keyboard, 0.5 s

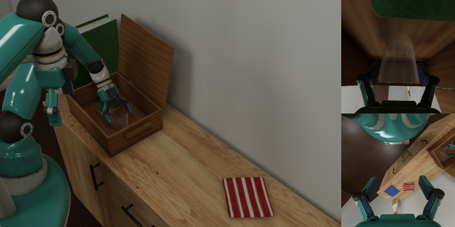R -240 532 594, 0 100 0, 3 0 100, 96. L -201 992 1059, 40 79 -47, 76 0 65, 88. Camera 1059, 1 68 74, 100 -1 0

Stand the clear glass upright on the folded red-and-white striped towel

L> r1 x26
